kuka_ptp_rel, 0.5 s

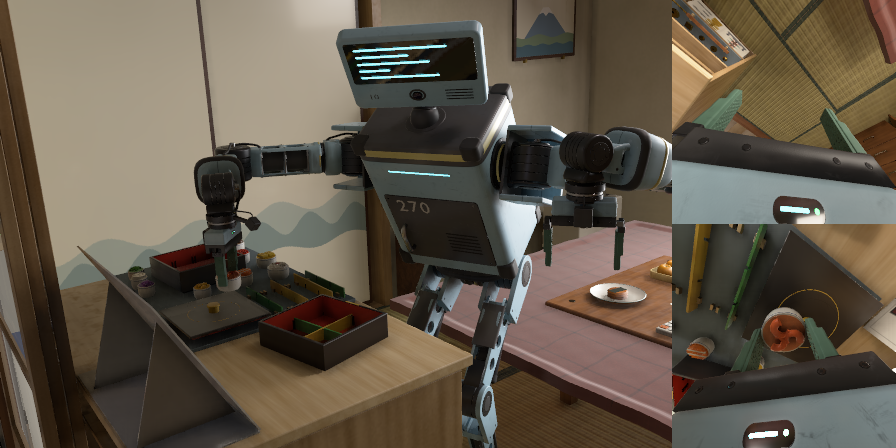R joints 125 49 -93 92 -88 90 -70, 559 -296 107, -1 -1 -100, 92 40 -1, 57. L joints 140 92 -91 125 -81 105 -132, 355 445 188, 0 0 -100, -25 97 0, 110. Torso joints 336. Base. Camera 1585 785 613, -78 -57 -26, -58 81 -6

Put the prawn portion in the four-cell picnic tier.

R: PTP_REL {A1 -0.16, A2 -10.92, A3 -0.27, A4 6.38, A5 0.11, A6 -1.20, A7 10.46}
R: GRIP(52.5)
